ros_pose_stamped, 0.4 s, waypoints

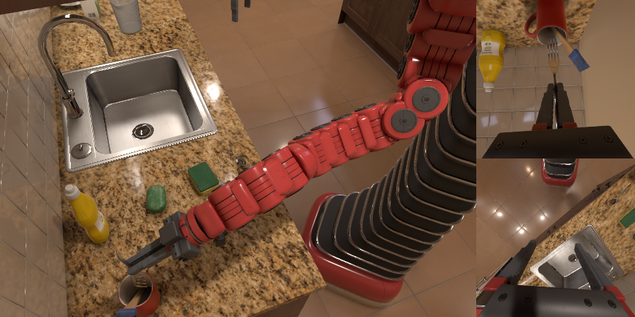R 632 4 1249, 0 0 -100, 0 100 0, 80. L 510 774 1139, 63 60 -50, -71 70 -5, 7. Camera 226 909 1784, 26 -56 -79, -91 -42 0
right_pose: {position: {x: 0.6321, y: 0.0044, z: 1.2486}, orientation: {x: 0.000, y: -1.000, z: 0.000, w: 0.002}}
right_gripper: {position: 0.0800}
left_pose: {position: {x: 0.5105, y: 0.7738, z: 1.1394}, orientation: {x: -0.343, y: 0.795, z: 0.174, w: 0.470}}
left_gripper: {position: 0.0070}

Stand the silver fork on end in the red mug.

right_pose: {position: {x: 0.6320, y: 0.0045, z: 1.2487}, orientation: {x: 0.001, y: -1.000, z: 0.000, w: 0.001}}
left_pose: {position: {x: 0.5121, y: 0.7732, z: 1.0929}, orientation: {x: -0.342, y: 0.795, z: 0.174, w: 0.469}}
left_gripper: {position: 0.0000}
